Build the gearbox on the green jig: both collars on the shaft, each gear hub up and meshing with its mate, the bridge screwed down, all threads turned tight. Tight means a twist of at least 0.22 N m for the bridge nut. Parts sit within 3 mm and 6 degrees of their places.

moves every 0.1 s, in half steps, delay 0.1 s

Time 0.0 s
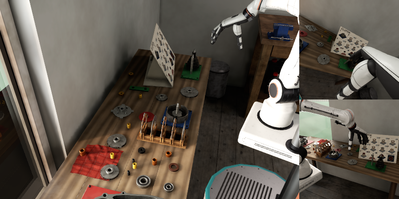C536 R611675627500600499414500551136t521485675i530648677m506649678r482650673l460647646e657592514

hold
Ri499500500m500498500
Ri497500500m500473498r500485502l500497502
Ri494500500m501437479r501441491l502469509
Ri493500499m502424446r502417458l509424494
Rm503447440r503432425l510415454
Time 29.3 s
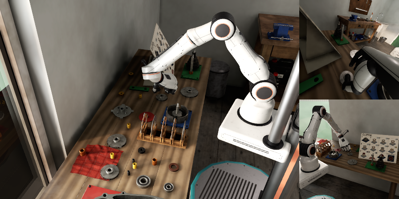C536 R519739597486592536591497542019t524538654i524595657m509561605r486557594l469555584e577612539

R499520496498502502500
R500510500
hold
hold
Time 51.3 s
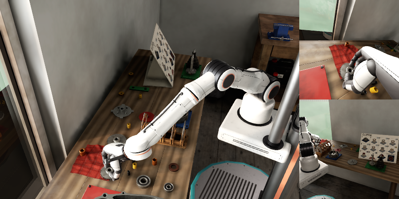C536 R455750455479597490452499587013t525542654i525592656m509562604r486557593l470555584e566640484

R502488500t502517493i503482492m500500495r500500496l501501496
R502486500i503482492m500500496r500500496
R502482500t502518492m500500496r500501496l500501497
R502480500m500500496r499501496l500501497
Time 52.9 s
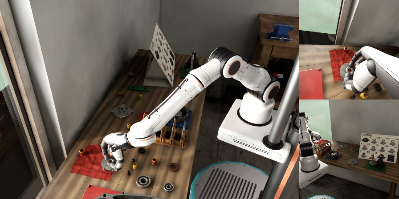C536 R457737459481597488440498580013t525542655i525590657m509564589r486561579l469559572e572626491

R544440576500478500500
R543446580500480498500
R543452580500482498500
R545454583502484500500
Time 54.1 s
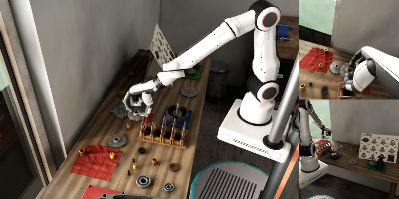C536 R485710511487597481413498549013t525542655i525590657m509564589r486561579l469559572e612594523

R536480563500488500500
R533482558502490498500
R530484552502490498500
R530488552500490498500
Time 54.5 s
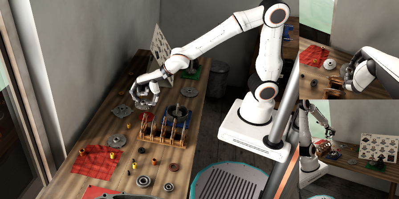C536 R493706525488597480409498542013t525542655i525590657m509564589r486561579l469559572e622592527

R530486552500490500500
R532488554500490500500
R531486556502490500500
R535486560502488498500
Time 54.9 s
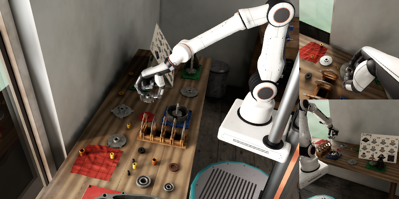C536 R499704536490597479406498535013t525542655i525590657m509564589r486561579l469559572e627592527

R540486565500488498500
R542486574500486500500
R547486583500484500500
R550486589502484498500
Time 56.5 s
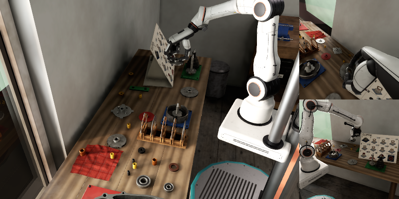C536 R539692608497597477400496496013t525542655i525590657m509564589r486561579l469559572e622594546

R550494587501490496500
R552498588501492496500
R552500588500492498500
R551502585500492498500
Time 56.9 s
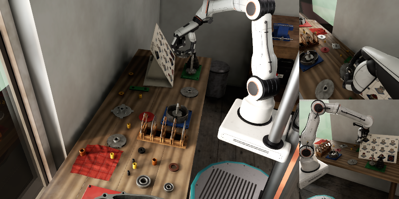C536 R550691628500597477401497489013t525542655i525590657m509564589r486561579l469559572e619599560

R549504585500492498500
R549510585500490498500
R547518583500490498500
R545528581502488498500
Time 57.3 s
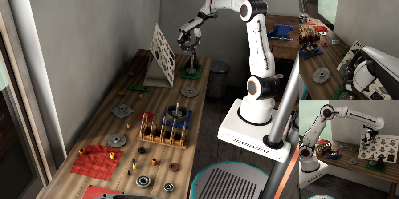C536 R561693648501597477402497482013t525542655i525590657m509564589r486561579l469559572e619608576

R539540567502486498500
R528546549500486498500
R517542529500488498500
R507530509502490498500
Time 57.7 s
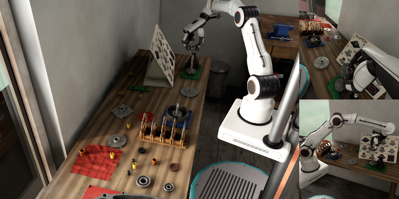C536 R570702664504597477404497472013t525542655i525590657m509564589r486561579l469559572e619623593

R502516500
R500508498502496500500
hold
hold
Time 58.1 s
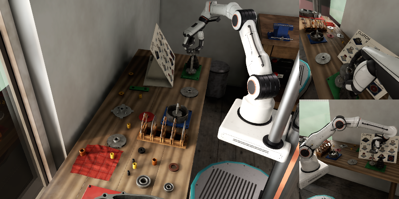C536 R571707665505597478406498467013t525542655i525590657m509564589r486561579l469559572e618627596

hold
hold
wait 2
R499496494
hold
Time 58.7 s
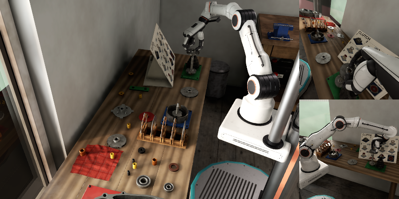C536 R571707665506597478406498467013t525542655i525590657m509564589r486561579l469559572e618627596

hold
hold
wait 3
R501496494500500498500
R503498492501500496500
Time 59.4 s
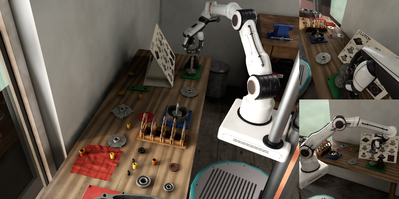C536 R571707665506597478406498467013t525542655i525590657m509564589r486561579l469559572e618626595

R503504492503498494500
R503512494
R503516496
R503518496
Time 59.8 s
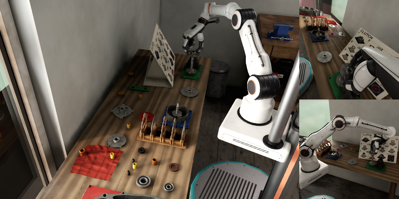C536 R571710664509597479406501466013t525542655i525590657m509564589r486561579l469559572e617626595

R501516496
R500518498
R500522498
R500530498
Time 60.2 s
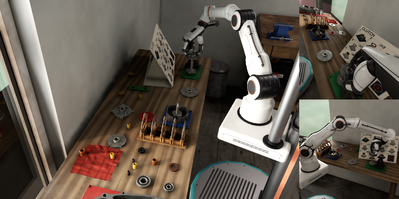C536 R571715664509597479406501466013t525542655i525590657m509564589r486561579l469559572e617627595

R500540498
R501552496
R500556498
R500556498
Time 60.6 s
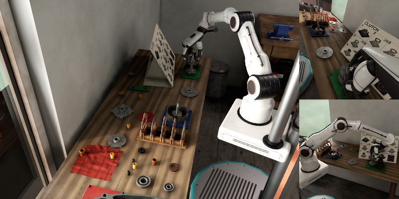C536 R571726664509597479406501466013t525542655i525590657m509564589r486561579l469559572e617630598

R502544498
R500530498
R500516498
R501508496500500498500
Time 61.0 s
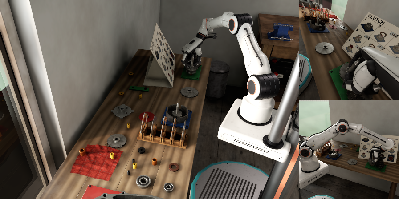C536 R571736664509597479406501466013t525542655i525590657m509564589r486561579l469559572e616634600

R502500498
hold
R500496498
hold
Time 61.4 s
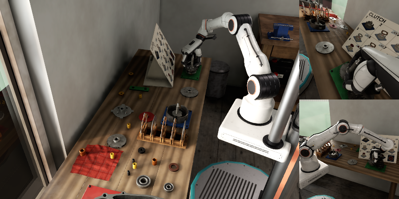C536 R571737664510597478406502466013t525542655i525590657m509564589r486561579l469559572e616635601

hold
R502498498t500509496i501490496
Rt500499500i500499500
Ri500501500
R501496496t500498500i500502500
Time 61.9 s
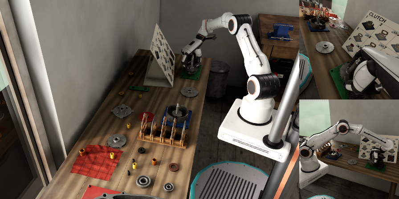C536 R571737664510597479406502466013t525543655i525591657m509564589r486561579l469559572e616635601

R501496496t500497500i500502499
R500492498t500497500i500503500
R500478498m500499505r500498503l500499502
R501458496t499499500i499502500m500498510r500497509l501497508
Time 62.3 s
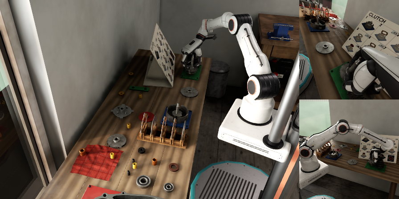C536 R571736664510597479406502466018t525539655i525593657m509564589r486561579l469559572e616634601

R501430496m500498512r500499507l501498505
R503412496m500500509r500499504l502497505
R503410496m500500506r500500503l501498504
R499418496m500500504
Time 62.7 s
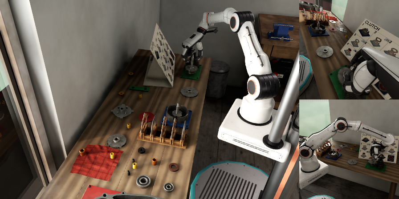C536 R572723664510597479406502466019t524538655i524595657m509562601r486558587l470556579e617629597

R494440489r500500503l500500503
R488462478r500500503
R475472455r500500503l500501502
R462470435
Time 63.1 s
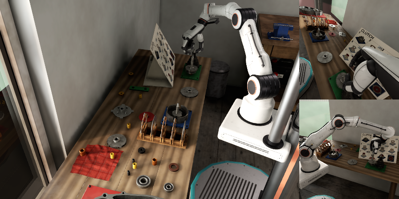C536 R570709662510597479406502466019t524538655i524595657m509561605r486558591l470555583e617624593

R452468421r500499502
R451470419
R449472416
R449474416
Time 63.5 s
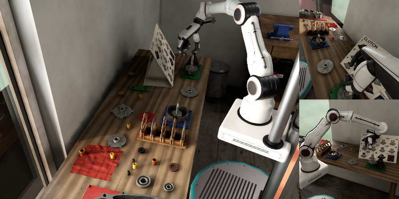C536 R561703647510597479406503466019t524538655i524595657m509561605r486557594l470555584e615613581

R449476416500500502500
R447478416
R447478418
R449480418
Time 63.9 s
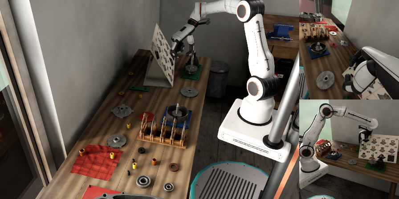C536 R549698628510597480406503466019t524538655i524595657m509561605r486557594l470555584e613604568

R449484418497500504500
R447488418
R445490418
R444494420
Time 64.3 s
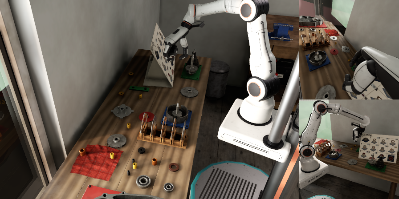C536 R537695610509597479406502466019t524538655i524595657m509561605r486557594l470555584e613599557

R444500420
R442504419
R442510423
R441516425
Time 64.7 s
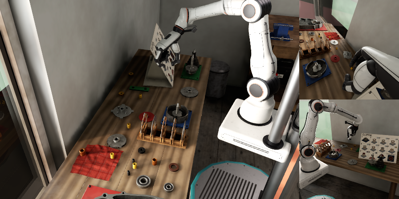C536 R524695593510597479406502466019t524538655i524595657m509561605r486557594l470555584e612597550

R439522425499502504500
R441526427
R441530429
R440532433
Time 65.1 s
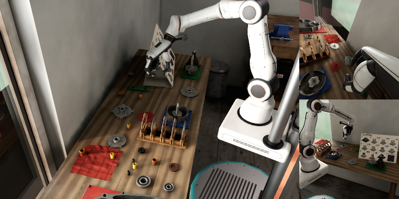C536 R511700576509597479406502467019t524538655i524595657m509561605r486557594l470555584e608597546

R438534433499500504500
R438532433
R439528431
R439522431
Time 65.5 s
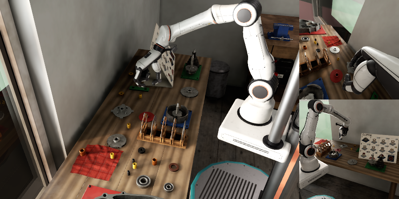C536 R497708561509597478406502466019t524538655i524595657m509561605r486557594l470555584e601599545

R439518429501502506500
R437516427
R439516425
R444518424
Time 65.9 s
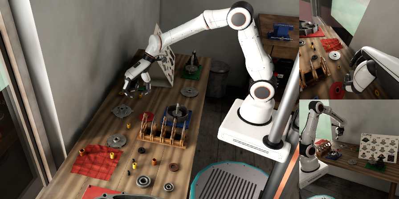C536 R483713545508597479406501467019t524538655i524595657m509561605r486557594l470555584e593602542

R448524422
R452532423
R456542426
R461550429
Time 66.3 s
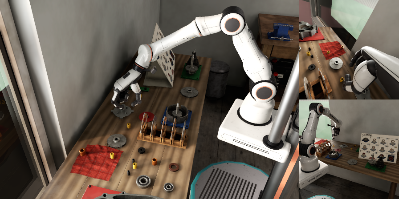C536 R471719527508597479406501467019t524538655i524595657m509561605r486557594l470555584e584607537

R465556429497500506500
R469560432
R475560441499502504500
R480556448
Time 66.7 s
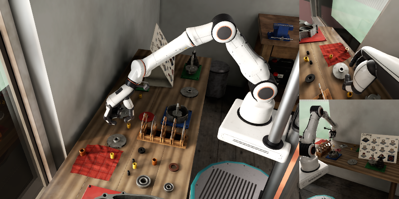C536 R463731511507597478406499466019t524538655i524595657m509561605r486557594l470555584e575613532

R486542463
R491528480
R495518491
R499510496
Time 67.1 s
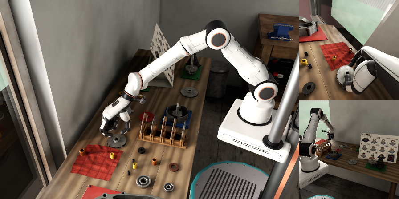C536 R459741503507597479406499467019t524538655i524595657m509561605r486557594l470555584e569618529

hold
R502498500500500502500
hold
hold
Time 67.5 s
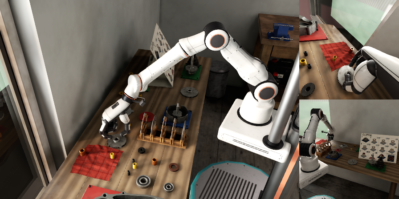C536 R459742502506597478406498467019t524538655i524595657m509561605r486557594l470555584e568619529

hold
hold
R504498503
R505498505
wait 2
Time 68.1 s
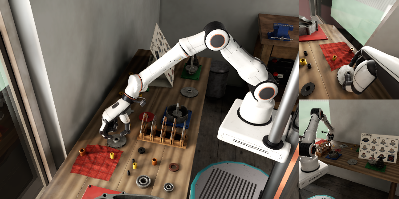C536 R459743502505597478406498467019t524538655i524595657m509561605r486557594l470555584e568619529

R502498500
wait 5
R503512505
R503528507
R503530505
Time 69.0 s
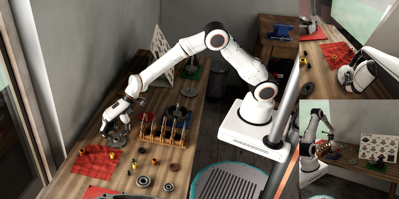C536 R459744503505597478406498467019t524538655i524595657m509561605r486557594l470555584e568620529

R502522502
R502512502
R502508500
R502502500
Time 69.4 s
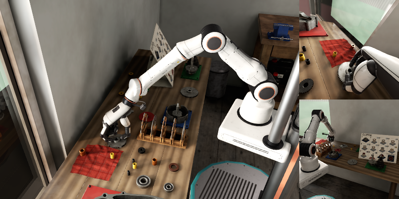C536 R459749503506597478406498467019t524538655i524595657m509561605r486557594l470555584e565622530

hold
hold
R502502500t501504500i501495500
R502504500
Rt500504501i500495500
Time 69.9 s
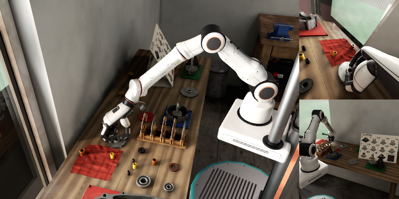C536 R459750503506597478406498467015t525540654i524593657m509561605r486557594l470555584e565623530

Rt499497501i500499500
R504500501t500504498i501493497m500500498r500501498l501500499
R504496501t501511496i503487494m500500495r500500496l501500496
R504494501t501517493i503482491r500500496
R504490501t501516494i503484492m500500495r500500496l501501496
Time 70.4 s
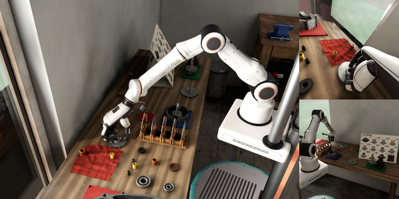C536 R459750503506597478406498467013t525542654i525590656m509562602r486557591l470556582e565623530

R502486500t502518493i503482492m500500496r500500496l501501496
R502482500m500500496r500500496
R502480500t503519492m500500496r500501496l500501497
R502482500t503520491m500500496r499501496l500501497
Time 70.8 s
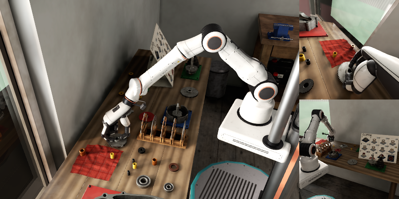C536 R459748503506597478406498467012t524541655i525589656m509562596r486557586l470557577e566622530

R502484502m500500496r499501496l500501497
Rm500501496r499501496l500501497
hold
R502494500i503483492m500502498r500502498l500501498
